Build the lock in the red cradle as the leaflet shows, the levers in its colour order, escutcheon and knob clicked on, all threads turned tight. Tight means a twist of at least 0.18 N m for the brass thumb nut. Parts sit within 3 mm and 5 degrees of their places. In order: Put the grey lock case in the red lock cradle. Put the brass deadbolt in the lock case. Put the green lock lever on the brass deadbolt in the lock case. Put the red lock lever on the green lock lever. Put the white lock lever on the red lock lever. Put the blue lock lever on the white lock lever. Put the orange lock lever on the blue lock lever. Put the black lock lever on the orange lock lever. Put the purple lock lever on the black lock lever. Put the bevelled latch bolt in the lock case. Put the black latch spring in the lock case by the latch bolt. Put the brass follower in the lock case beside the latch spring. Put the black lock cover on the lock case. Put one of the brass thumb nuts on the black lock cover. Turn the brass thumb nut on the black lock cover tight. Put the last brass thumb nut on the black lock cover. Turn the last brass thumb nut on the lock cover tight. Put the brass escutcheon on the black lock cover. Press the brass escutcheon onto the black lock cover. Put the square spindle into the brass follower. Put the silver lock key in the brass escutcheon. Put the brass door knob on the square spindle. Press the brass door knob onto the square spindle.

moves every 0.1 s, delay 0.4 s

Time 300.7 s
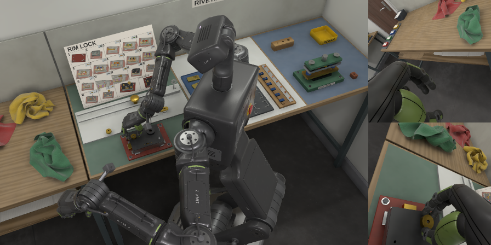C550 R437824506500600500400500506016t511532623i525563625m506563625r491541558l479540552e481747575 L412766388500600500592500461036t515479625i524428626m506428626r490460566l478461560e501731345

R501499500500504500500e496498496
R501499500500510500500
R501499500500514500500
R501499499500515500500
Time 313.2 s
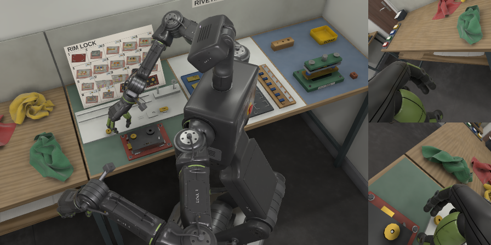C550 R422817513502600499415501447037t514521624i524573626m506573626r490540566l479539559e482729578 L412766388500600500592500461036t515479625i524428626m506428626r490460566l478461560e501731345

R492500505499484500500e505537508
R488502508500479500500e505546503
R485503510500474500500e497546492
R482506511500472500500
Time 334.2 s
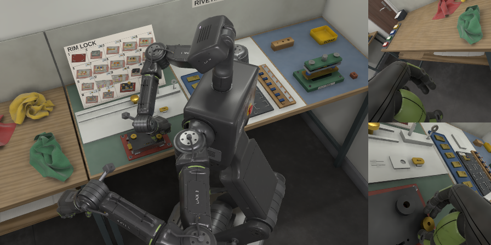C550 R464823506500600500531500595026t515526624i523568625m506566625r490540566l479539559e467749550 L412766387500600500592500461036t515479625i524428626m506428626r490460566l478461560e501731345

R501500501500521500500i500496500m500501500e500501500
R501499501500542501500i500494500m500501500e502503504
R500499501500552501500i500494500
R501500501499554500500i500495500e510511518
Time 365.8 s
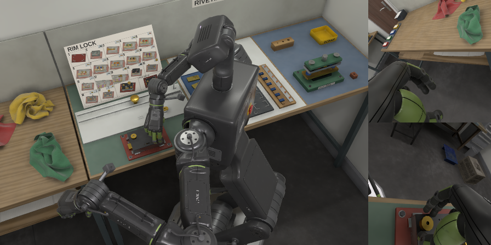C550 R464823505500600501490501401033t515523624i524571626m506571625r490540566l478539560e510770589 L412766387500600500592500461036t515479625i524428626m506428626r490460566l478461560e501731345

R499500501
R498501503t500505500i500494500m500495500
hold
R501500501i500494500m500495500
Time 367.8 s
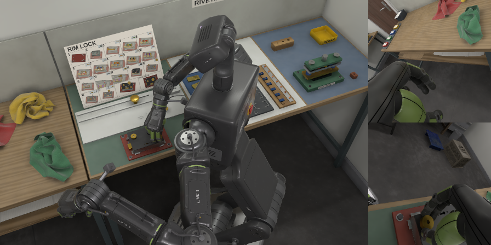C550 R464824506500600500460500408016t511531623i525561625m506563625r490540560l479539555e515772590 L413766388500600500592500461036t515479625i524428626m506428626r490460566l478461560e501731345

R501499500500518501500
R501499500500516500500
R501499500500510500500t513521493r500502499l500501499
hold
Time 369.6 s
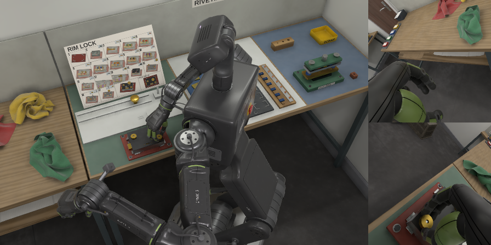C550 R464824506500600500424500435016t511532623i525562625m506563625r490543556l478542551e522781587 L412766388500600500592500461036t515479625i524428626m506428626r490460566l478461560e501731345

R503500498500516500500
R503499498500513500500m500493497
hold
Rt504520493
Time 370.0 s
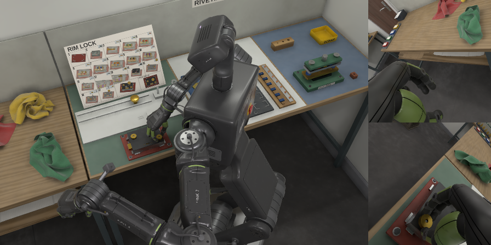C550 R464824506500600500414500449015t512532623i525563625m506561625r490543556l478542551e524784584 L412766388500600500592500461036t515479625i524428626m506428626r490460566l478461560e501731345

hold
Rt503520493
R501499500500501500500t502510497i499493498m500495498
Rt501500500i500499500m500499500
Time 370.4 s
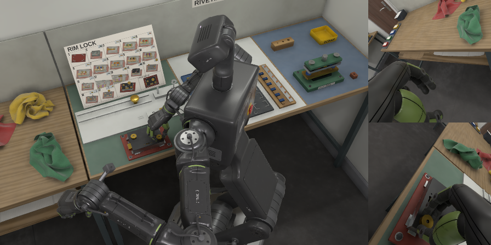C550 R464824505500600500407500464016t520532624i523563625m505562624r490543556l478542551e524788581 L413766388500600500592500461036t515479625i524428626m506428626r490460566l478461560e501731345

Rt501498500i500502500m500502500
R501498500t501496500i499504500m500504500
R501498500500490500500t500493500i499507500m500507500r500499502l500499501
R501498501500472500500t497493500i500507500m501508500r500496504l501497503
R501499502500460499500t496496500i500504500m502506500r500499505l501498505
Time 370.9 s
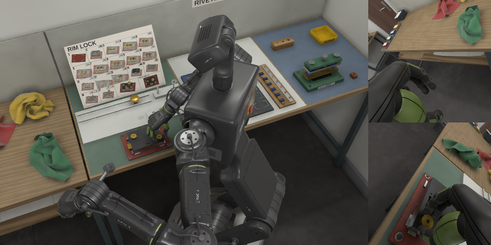C550 R464824505500600500407500465018t519530624i524563626m505562625r490543556l478542551e524788581 L413766388500600500592500461036t515479625i524428626m506428626r490460566l478461560e501731345

R500499503500456499500m501502501r500499503l501499503
R500499503499456500500r500500506l500500502
R499499503499456500500t499500500m500499500l500500502
R499499501499465500500r500499505
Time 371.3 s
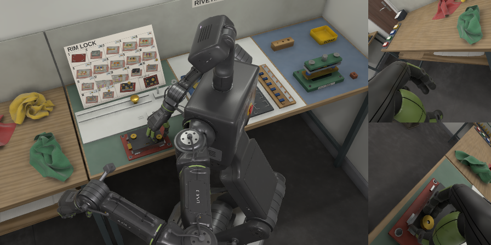C550 R465823505501600501425501434033t518523624i523571626m505571625r490540559l479539554e521780587 L413766387500600500592500461036t515479625i524428626m506428626r490460566l478461560e501731345

R500498500499483500500r500500502
Rl501500502
hold
hold
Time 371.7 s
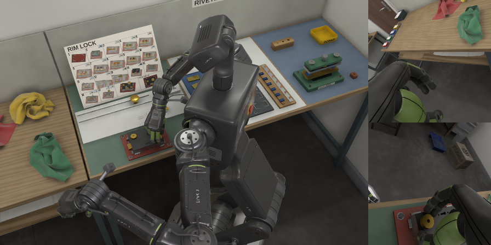C550 R464823506500600500477500403033t516523624i523571625m506571625r490540565l478539557e512769590 L412766388500600500592500461036t515479625i524428626m506428626r490460566l478461560e501731345

Rl500500501
R500500501l500500501
hold
R500500501
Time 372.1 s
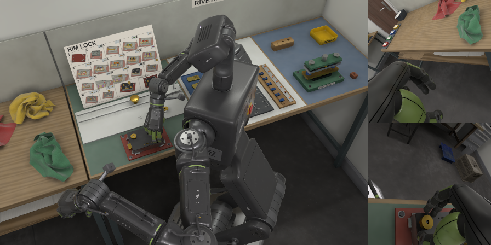C550 R464823506500600500481500402033t516523624i523571625m506571625r490540566l479539559e512769590 L413766388500600500592500461036t515479625i524428626m506428626r490460566l478461560e501731345

hold
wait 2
R501500500
R500501499t499504500i500495500m500496500
hold
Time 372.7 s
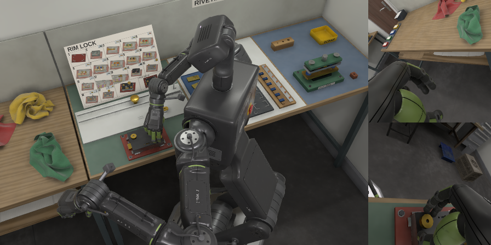C550 R464823506500600500481500402033t516523624i523571625m506571625r490540566l479539559e512769590 L413766388500600500592500461036t515479625i524428626m506428626r490460566l478461560e501731345

Ri500495500m500496500
Rt500503500m500496500
Rt500503500i500500499m500496500
Rt500503500m500496500
Rt500503500m500496500
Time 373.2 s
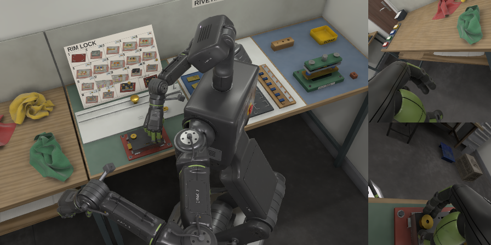C550 R464824505500600500481500402026t515527624i523567626m506567625r490540566l479539559e511770589 L413766388500600500592500461036t515479625i524428626m506428626r490460566l478461560e501731345

Rt500499500m500499500
R501500501500501500500t501508498i500496500m500496498r500500499l500500499
R501500501500507500500t501516495i499492498m500492496r500500497l500500497
R501499501500514500500t502522493i499490498m500490496l501500497
R501499500500517500500m499489496r500500497
R501499500500517501500i499492498m499488496r500500497l501501498
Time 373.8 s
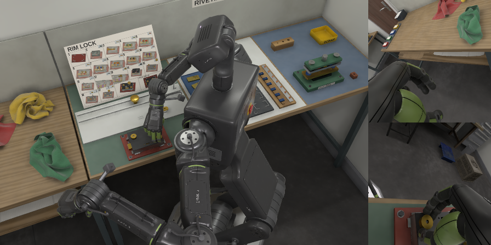C550 R464823505500600500480500402023t515528624i523567625m506564626r490540566l479539559e511769589 L413766388500600500592500461036t515479625i524428626m506428626r490460566l478461560e501731345

R501499500500516501500m499488495l501501498
R501499500500517500500t505520493r500500497l500500498
R500499500500517500500r500500497l500500498
R500499500500517500500
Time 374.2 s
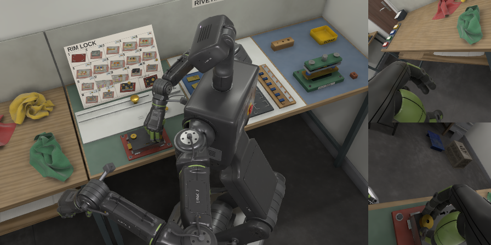C550 R464824506500600500458500409017t513531623i524563625m506563625r490540562l479539556e515772590 L413766388500600500592500461036t515479625i524428626m506428626r490460566l478461560e501731345

R500499501500517500500t509520494i498492498r500501497l500501498
R501499500500517500500
R502499499500517501500
R502499499500515501500t510519493i498491497m500491496r499501499l500501499
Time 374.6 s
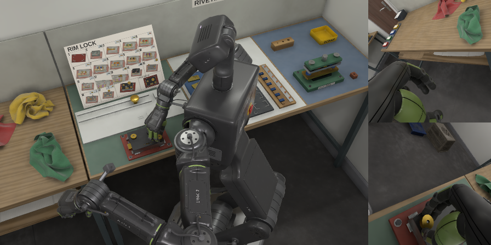C550 R464824505500600500439501421016t511532623i524563625m505562624r490540559l479540554e518775589 L413766388500600500592500461036t515479625i524428626m506428626r490460566l478461560e501731345

R502499499500509500500
Rt512519493r499501499l500501499
R502499498499501500500
hold
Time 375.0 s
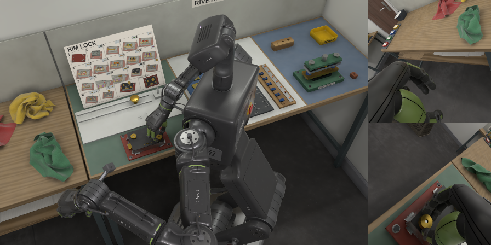C550 R464824506500600500420500440015t510532623i524563625m505561624r490541557l479541552e522781586 L413766388500600500592500461036t515479625i524428626m506428626r490460566l478461560e501731345

Rt513519493m500493497r500501499
Rt510515495i498493497m500495498
Rt503505499i499497499m500498499r500501500
R503499498500500499500t500499500i500501500m500501500r500499500
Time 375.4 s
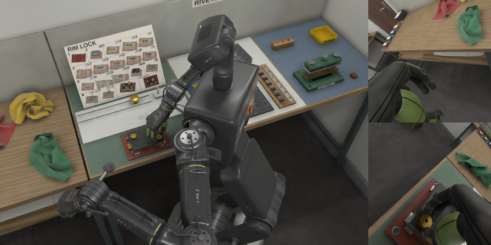C550 R464824506500600500418500443014t511533623i524563625m506560624r490542556l478542551e522782586 L412766388500600500592500461036t515479625i524428626m506428626r490460566l478461560e501731345

Rt500497500i500503500m500503500
Rt501495500i500505500m500505500
R503499498500499500500t504492500i500508500m500509500r500499502l500498504
Rt505492501i500504501m501509501r500499506l500499503
R501499501500498500500t504495501m501506501r500499505l501498506
R500498501500497500500t502499501m501502501l501499504
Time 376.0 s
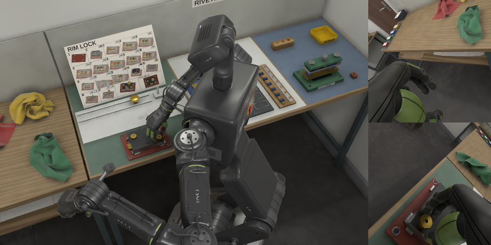C550 R464824506500600500417500444018t509530623i524565625m505562624r490542556l478542551e522782586 L412766388500600500592500461036t515479625i524428626m506428626r490460566l478461560e501731345

R500498501500497500500r500500502l500500503
R501498501500497500500r500500502l500500502
R501497501500495500500r500500502l500500502
R500495501500493500500r500500502
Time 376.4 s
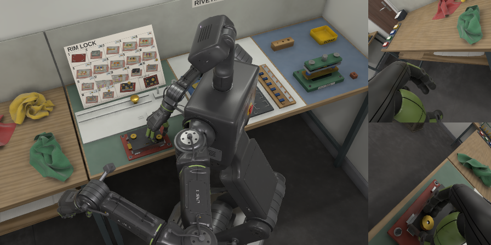C550 R464823505500600500419500442034t514522624i524571626m506571625r490540561l478540556e522781586 L413766387500600500592500461036t515479625i524428626m506428626r490460566l478461560e501731345

R500493501500490500500r500500502e492487507
R501492501500487500500r500500502l501500501
R501492501500488500500r500500502
R501493501500491500500
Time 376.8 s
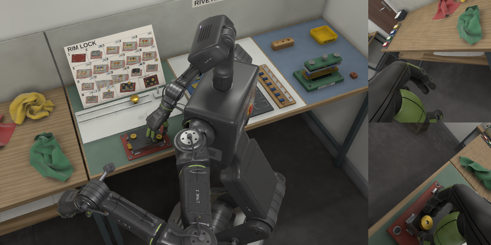C550 R464822505500600500423500437033t515523624i524571626m507571625r490540563l478539559e521779587 L413766388500600500592500461036t515479625i524428626m506428626r490460566l478461560e501731345

R501496500499495500500
R501498500
R501499501
hold
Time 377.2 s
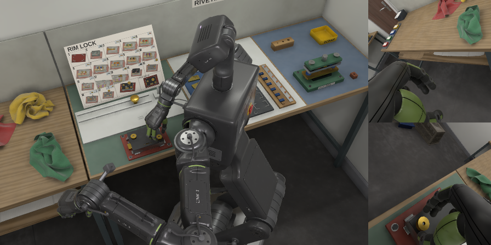C550 R464819505500600501434500424033t515523624i524571626m507571625r490540566l479539560e518774590 L413766388500600500592500461036t515479625i524428626m506428626r490460566l478461560e501731345

hold
R501497500
R501494500
hold
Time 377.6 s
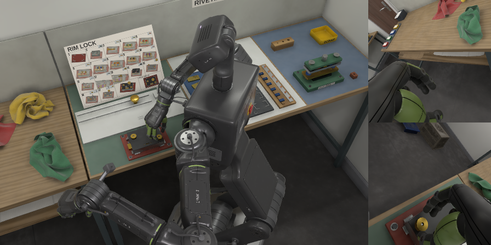C550 R464819505500600500437500423033t515523624i524571626m507571625r490540566l479539560e518773590 L413766388500600500592500461036t515479625i524428626m506428626r490460566l478461560e501731345

hold
hold
Rt501499500i500502500m500499500
Rt500492502i498511502m499492496
Rt500479501i496523501m498478479
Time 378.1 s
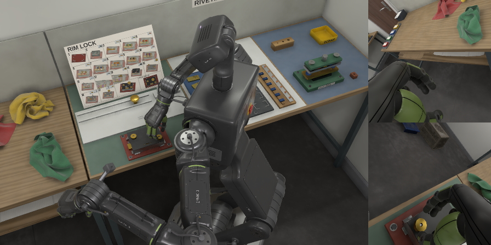C550 R464817505500600500437500423033t515523624i524571626m507571625r490540566l479539560e518773590 L413766388500600500592500461036t515479625i524428626m506428626r490460566l478461560e501731345

Rt500470499i495530498m499473459
Rt500473497i494524496m501481459
Ri495514497
Rm500500487
hold
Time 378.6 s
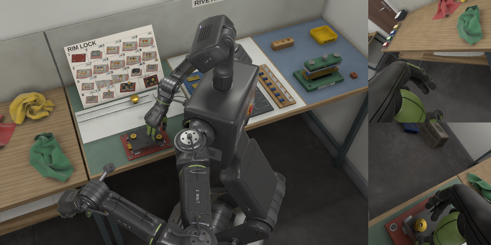C550 R464817505500600500437500423051t515505626i520592627m505549604r490540566l479539560e518773590 L413766388500600500592500461036t515479625i524428626m506428626r490460566l478461560e501731345

hold
R501497508500496500500t500513501i499485502
R501496515500493499500t500516501i499483500
R502497521501490499500t501514499i500484497
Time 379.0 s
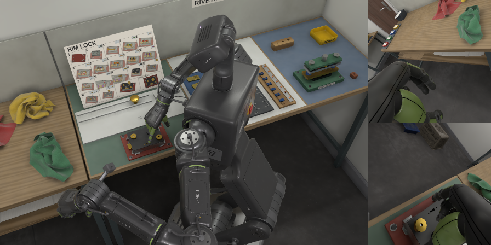C550 R464817505500600500437500423071t515488623i516606624m506543575r490540566l479539560e518773590 L413766388500600500592500461036t515479625i524428626m506428626r490460566l478461560e501731345

R503498524500487500500t500509494i500488487
R503498528500484500500t500511487i501488484
R502498531500482500500t500511484i501490487
R502498531500481500500t501510488i502491494
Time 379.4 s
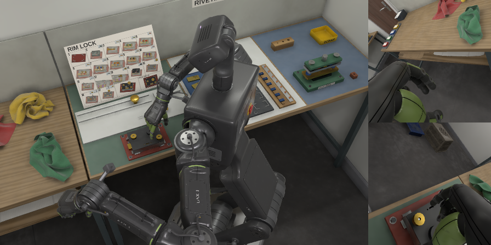C550 R464816511501600501444501417048t515503624i515589624m506543575r490540566l479539560e520768593 L413766388500600500592500461036t515479625i524428626m506428626r490460566l478461560e501731345

R503499531500480499500t501510493i500498498
R503500532500479499500t501503498i501496500
R503500531499479500500t500502499i500499499
R503500531499480500500t500501499i501496499m501500499r500500499l500500499
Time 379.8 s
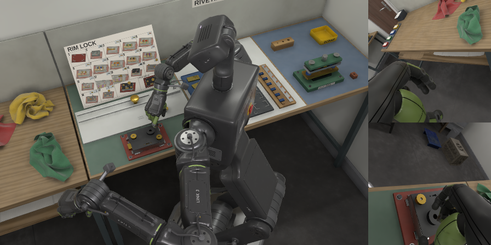C550 R465816523500600500468501405028t516516609i516575608m506543575r490540566l479539560e525761598 L413766388500600500592500461036t515479625i524428626m506428626r490460566l478461560e501731345

R503502531500480499500t500502500i500499500r499500500l500499500
R502506531501480500500t500502499i500497499r500500499l500500499
R502510529501481500500t501507499i501492498m500500497r500500497l500500498
R502512524500484499500t500502500i500498500m499500500r501500500l501500500
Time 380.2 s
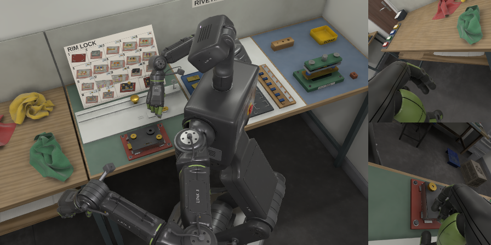C550 R466816537501600499498499400022t516520606i517572607m506543575r490540566l479539560e526758599 L413766388500600500592500461036t515479625i524428626m506428626r490460566l478461560e501731345

R502513518500487499500t500500501i499503502r500500501l500500501
R502515511501490500500t500497501i499505502m500500502
R501514506501493500500
R501508503
